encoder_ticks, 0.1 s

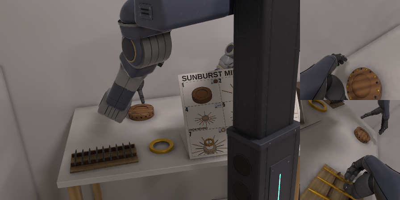R joints 78 64 -106 77 105 -54 -75, 439 -320 836, 0 1 -100, 46 89 0, 10, tips 15 34 124, 24 59 125, 6 59 125, -10 40 66, -22 39 60. L joints 1 43 -49 68 16 -64 26, 588 -34 892, 0 0 -100, -94 34 0, 96, tips 15 26 115, 21 -120 115, 4 -120 116, -13 -121 112, -28 -117 92. Torso joints 646. Base. Camera -626 634 1479, 79 -47 -40, -54 -84 -9
2936,2772,843,2924,3239,1434,1200,10,15,34,124,24,59,125,6,59,125,-10,40,66,-22,39,60,2064,2543,1491,2819,2229,1316,2346,96,15,26,115,21,-120,115,4,-120,116,-13,-121,112,-28,-117,92,646,0,0,2048

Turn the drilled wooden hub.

2932,2771,833,2914,3249,1444,1189,10,15,35,125,24,60,126,6,59,125,-10,40,65,-21,38,60,2064,2543,1491,2819,2229,1316,2346,96,15,26,114,21,-120,115,4,-120,116,-13,-122,113,-28,-118,92,646,0,0,2048
